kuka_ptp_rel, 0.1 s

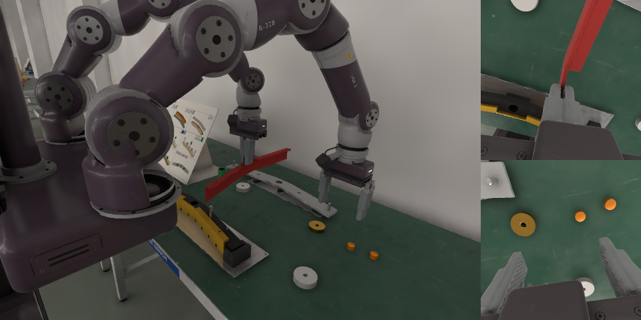R joints 15 45 11 86 0 38 -15, 502 -309 113, 0 0 -100, 0 -100 0, 90. L joints -31 32 19 86 1 43 41, 437 -39 166, -1 0 -100, 17 -98 0, 3. Torso joints 734. Base. Camera -69 -565 453, 63 69 -37, 74 -67 2

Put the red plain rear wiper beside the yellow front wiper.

L: PTP_REL {A1 0.40, A2 -0.14, A3 -0.02, A4 0.05, A5 0.55, A6 0.33, A7 -7.75}
L: GRIP(0.1)
